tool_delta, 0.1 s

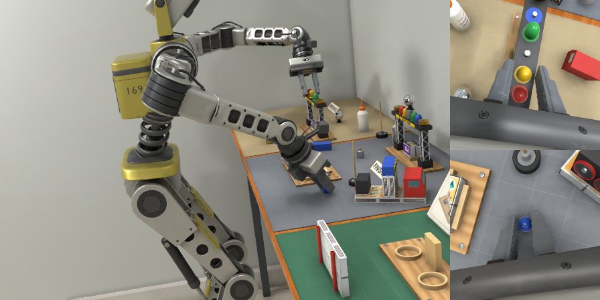R 177 523 1329, 48 82 30, 53 0 -85, 17. L 233 406 1892, 5 82 -57, -100 0 -9, 29. Base. Camera 542, -4 29 96, 99 14 0

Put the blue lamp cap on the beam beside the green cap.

R515498482501500499497 L503498483502500498500 B500500500
